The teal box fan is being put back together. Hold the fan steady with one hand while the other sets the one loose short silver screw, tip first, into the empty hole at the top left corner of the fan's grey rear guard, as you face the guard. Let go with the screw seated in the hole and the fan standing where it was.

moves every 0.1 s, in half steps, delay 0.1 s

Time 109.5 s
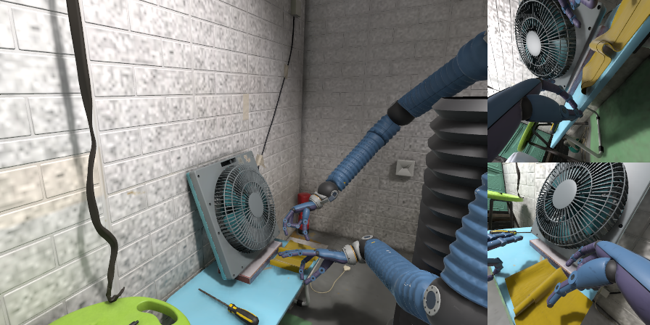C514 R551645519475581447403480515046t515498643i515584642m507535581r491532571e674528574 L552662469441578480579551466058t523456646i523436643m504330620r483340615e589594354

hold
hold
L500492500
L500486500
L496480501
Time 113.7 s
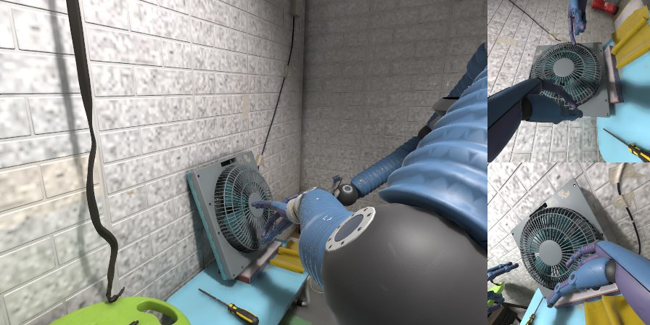C514 R541610501427519435434502575046t515498643i515584642m507535581r491532571e701554556 L511607446443581516507524403058t523456646i523436643m504330620r483340615e525536298

R467466471475518505500 L459430504492524498500
R466466468475520507500 L460430508492522498500
R464466467475520507500 L460432512492520498500e454416513
R463464465475518507500 L460432514492518498500
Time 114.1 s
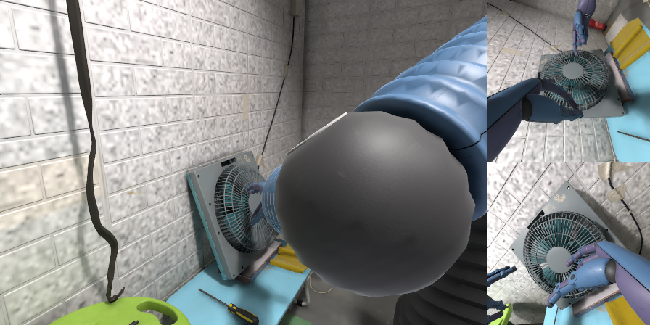C514 R534603495418505443444513582046t515498643i515584642m507535581r491532571e697561549 L502593447448582521490519402058t523456646i523436643m504330620r483340615e516519296

R461460464475518507500 L460432519494518498500
R460462462475518507500 L462436519494518498500
R460460462477520507500 L462436521494516498500
R458458461477520507500 L460436525494516498500
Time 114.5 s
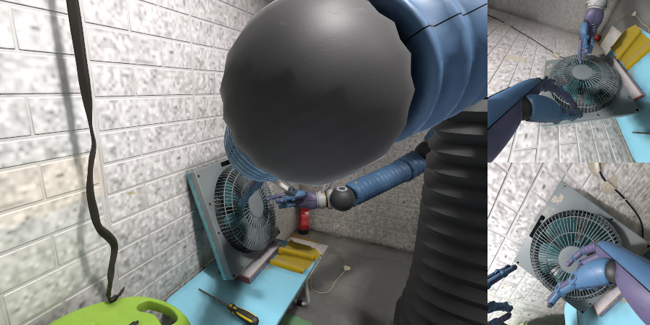C514 R525595488411492455455527585046t515498643i515584642m507535581r491532571e690569540 L494580451451584524477514404058t523456646i523436643m504330620r483340615e508502299

R457456459475518505500 L457438528494516498500
R457456459475518505500 L456440532494514498500e466412546
R457456459475520507500 L455446534496512499500e469414551
R455456458475520507500 L454450533496510499500
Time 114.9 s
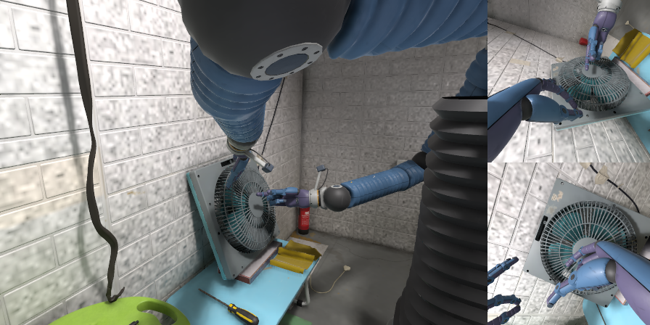C514 R515586481406481470465540585046t515498643i515584642m507535581r491532571e680578528 L485567457455585526466511407058t523456646i523436643m504330620r483340615e501484307

R453456456475518507500 L455456534496508499500
R451452455475518507500 L457460537498506499500
R453454456475518505500 L462470534498504499500
R455454456477518505500 L467476529498504499500
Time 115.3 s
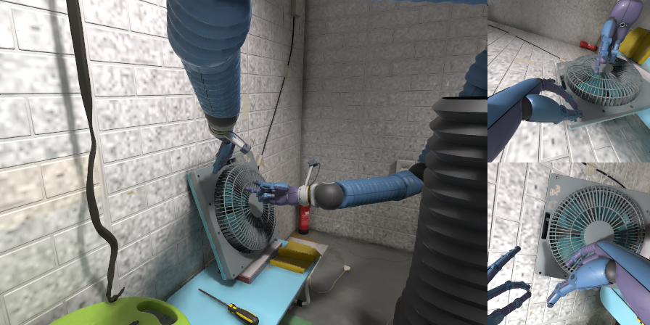C514 R504576472405472488474554580046t515498643i515584642m507535581r491532571e668586512 L475559464457586527460509409058t523456646i523436643m504330620r483340615e496468317

R460458462480516504500e432506443 L474484523e490478537
R465462466482514505500e429490471 L479488520e493488529
R471468474486510504500e433482493 L486490517
R476474477489508503500e441480502 L492492512
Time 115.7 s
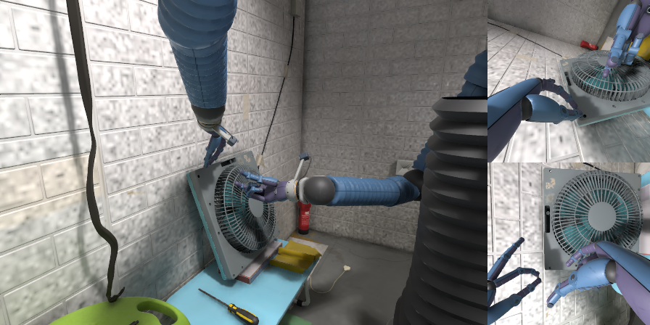C514 R495568465405469504481565573046t515498643i515584642m507535581r491532571e654587500 L468555470458587528458509410058t523456646i523436643m504330620r483340615e495463324

R483480482491506501500e452484506
R489482488495504503500e465486504
R496490494497502501500e480492502
hold
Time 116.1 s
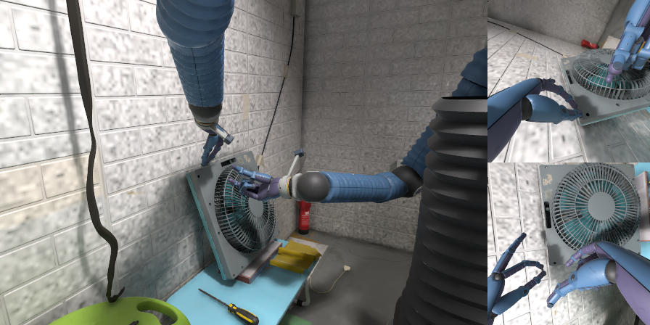C514 R491564461406468510483570570046t515498643i515584642m507535581r491532571e644584500 L466555471458587528458509410058t523456646i523436643m504330620r483340615e494463325

L504496501
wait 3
L504496501
R503496503 L506496502
hold
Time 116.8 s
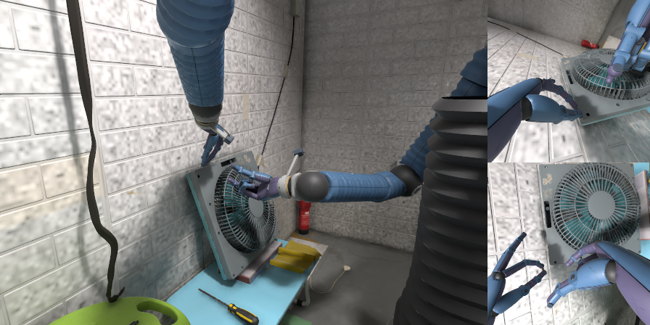C514 R491564461406467511483570570046t515498643i515584642m507535581r491532571e643583501 L466555471458587528458509410058t523456646i523436643m504330620r483340615e494463325

hold
hold
Rt504503501i500504500m500499501
Rt532520501i501519500m499502522r500498508
Rt560551487i506553488m497533557r498507540
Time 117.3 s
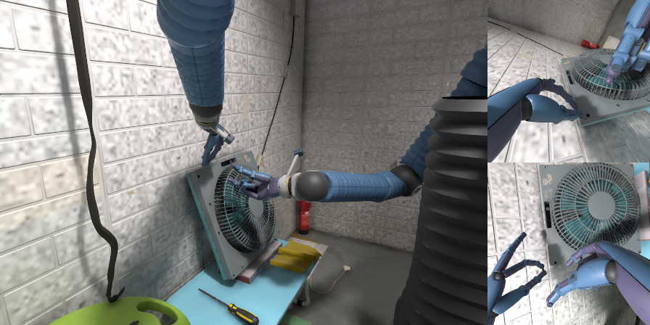C514 R491564461406467511483570570045t519500643i515587642m507534582r491531571e644583501 L467555471458587528458509410058t523456646i523436643m504330620r483340615e494463325

Rt560579465i509558480m497599556r494558568
Rt523589448i510548473m499623516r485620538
Rt493566455m501597476r492611501
Rt476537476i503512488m501543473r500567472
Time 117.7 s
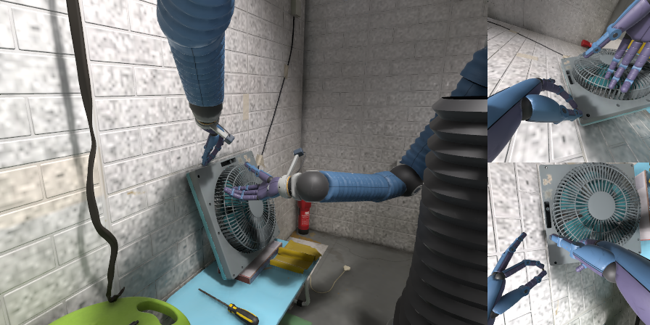C514 R491564461406467511483570570040t585596599i525654619m504647637r480623639e644583501 L467555471458587528458509410058t523456646i523436643m504330620r483340615e494463325

Rt485512495i501503497m500511490r503518487
Rt493498507i502491509m500482512r502495504
Rt491488515i503481517m500409519r505432525
Rt482481518i503469523m501369475r508380492
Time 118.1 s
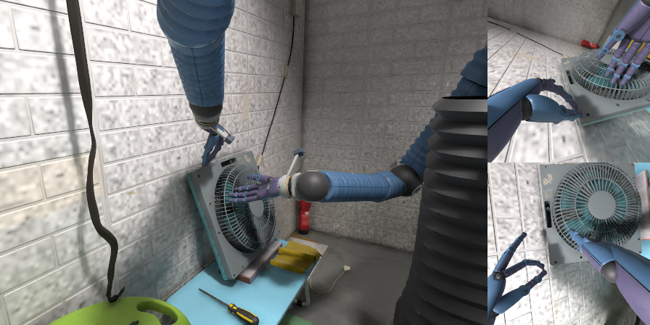C514 R491564461406467510483570570023t565614591i528654619m504652634r482650624e644583501 L467555471458587528458509410058t523456646i523436643m504330620r483340615e494463325

Rt472479513i502475516m501399430r508391439
Rt480487507i500484509m501461434r502446426
Rt488492501i499489505r501493455
Rt496496501m500500491r501501489
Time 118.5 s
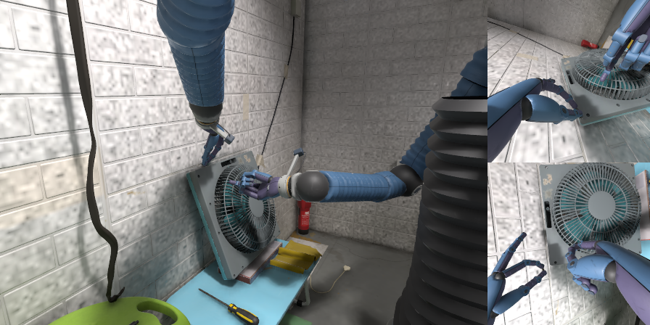C514 R491564461406467511483570570000t537593607i530624639m505529576r491527570e644583501 L467555471458587528458509410058t523456646i523436643m504330620r483340615e494463325

Rm500502493r500501495
Rt495509502
Rt494504508r500501497
Rt491485520
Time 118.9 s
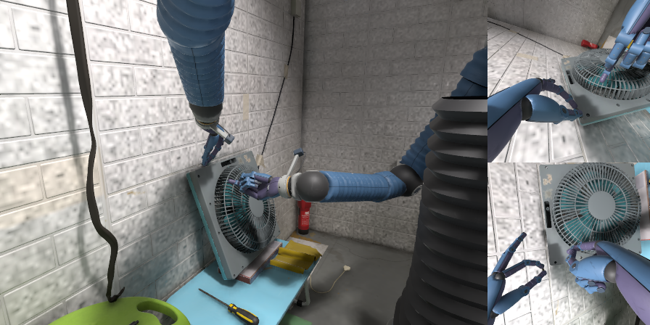C514 R491564461406467511483570570000t532595609i530618642m505531568r491528562e644583501 L467555471458587528458509410058t523456646i523436643m504330620r483340615e494463325

Rt493468526
Rt494465524
Rt495462518
Rt495465512
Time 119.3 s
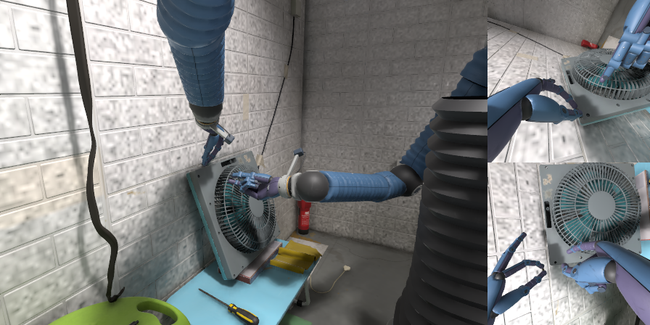C514 R491564461406467511483570570000t524567636i530618642m505531567r491529561e644583501 L467555471458587528458509410058t523456646i523436643m504330620r483340615e494463325

Rt495469507
Rt496474502
Rt496477499
Rt497482497
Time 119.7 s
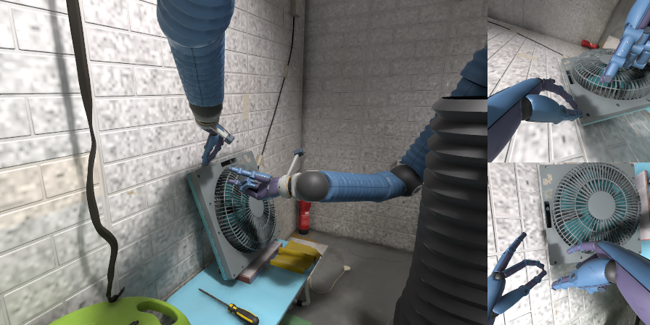C514 R491564461406467511483570570038t518522648i530618642m505531567r491529561e644583501 L467555471458587528458509410058t523456646i523436643m504330620r483340615e494463325

Rt498486496
Rt499491496
R498498499502500501500t499495498 L502498501
R490498499504502499500e477488507 L501502503
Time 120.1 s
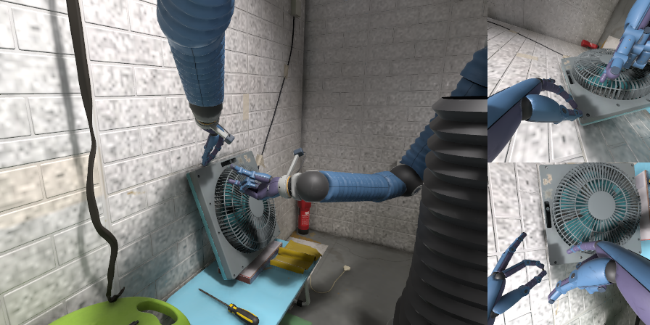C514 R491564461406467510483570570056t515504644i530618642m505531567r491529561e644583501 L467555471458587528458509410058t523456646i523436643m504330620r483340615e494463325

R478500495509504497500t500500498e457476518 L501508504
R466500495516504497500t500505502e445472514 L500512506
R456502492520504496500t500505503e444476497 L500518506
R450502492523506495500 L498520508
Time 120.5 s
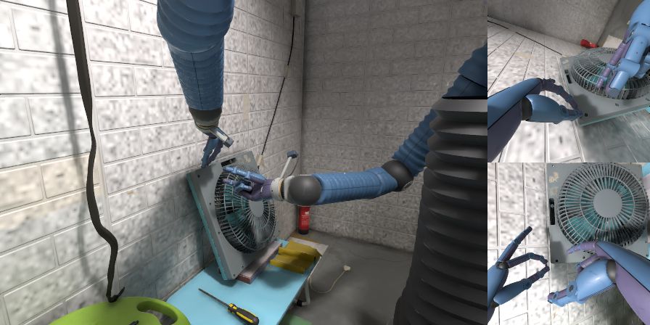C514 R485565460406468510486563576054t515506647i530618642m505531567r491529561e636579503 L466558472458587528458509410058t523456646i523436643m504330620r483340615e494464327

R447502494523506495500t501505500 L497520510
R447504496521504494500t501505500 L497518510
R452504499516504495500t501505501 L497514510
R462500500511502497500t501505501 L498508508
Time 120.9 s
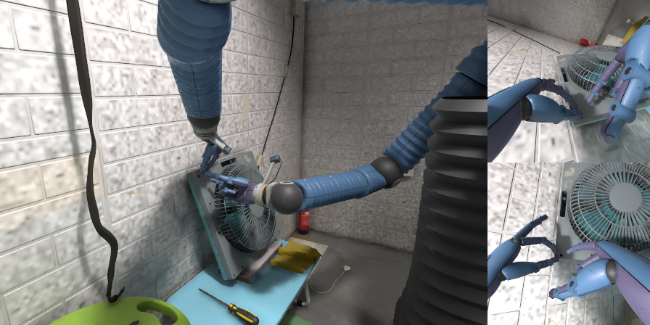C514 R473566459405470508492551586047t516513647i530618642m505531567r491529561e625575500 L465563474458587527458509410058t523456646i523436643m504330620r483340615e493466329

R472498502507502498500 L498506506
R482498503t500496499 L499502504
R491498503t499493498 L501500503
Rt499497499
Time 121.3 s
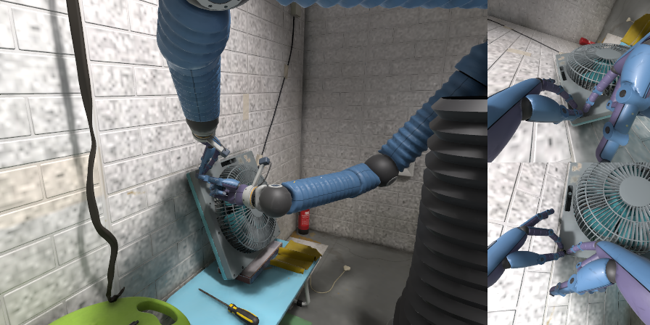C514 R467567459405471509494547588046t516514648i529618642m505531567r491529561e619572497 L463564475458587528458509410058t523456646i523436643m504330620r483340615e493468331

R502496501t500505501
Rt501505501
Rt501505501
Rt500498499 L502498501
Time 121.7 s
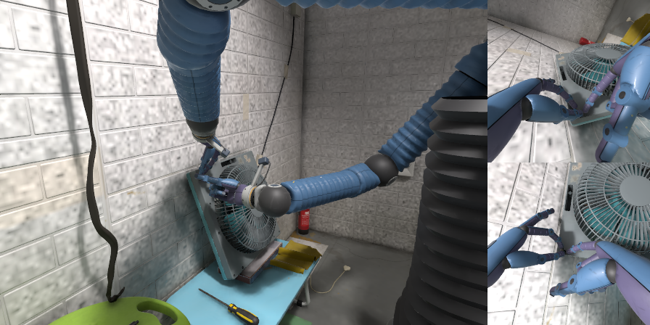C514 R467567459405471509494547588044t516516648i529618642m505531567r491529561e619572497 L464564475458587528458509410058t523456646i523436643m504330620r483340615e493468331

R499496502t500498499 L502500501
R499498504t500499500 L501502503
R499498504t501505501 L499502502
R499496504 L499502502
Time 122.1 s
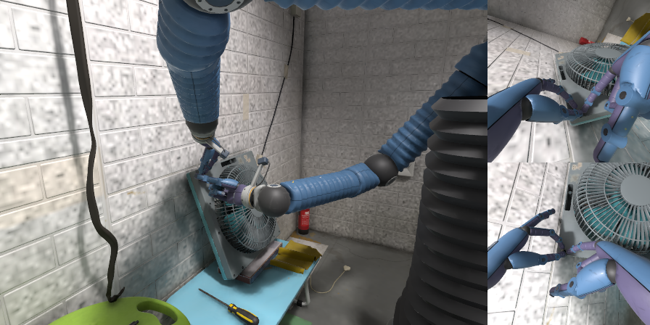C514 R466567460405471509494547588045t516514648i529618642m505531567r491529561e619572497 L463565475458587528458509410058t523456646i523436643m504330620r483340615e493468332

R499496504t500500499 L501502503
R499496502t499492498
R499496502t498489497 L502498501
R499496502t498490496 L502498501
